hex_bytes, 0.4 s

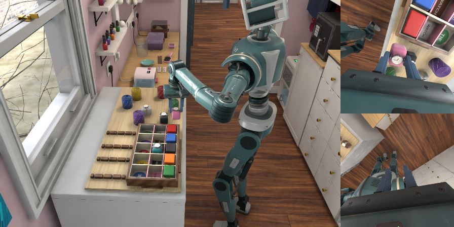R 314 418 1686, -1 100 0, 47 0 88, 30. L 25 736 1115, -1 100 0, -100 -1 -8, 39. Base. Camera 843, 0 56 83, 100 0 0

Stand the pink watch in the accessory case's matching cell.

800800800800800800B92BEA9486EA8077F2862AF9800800800
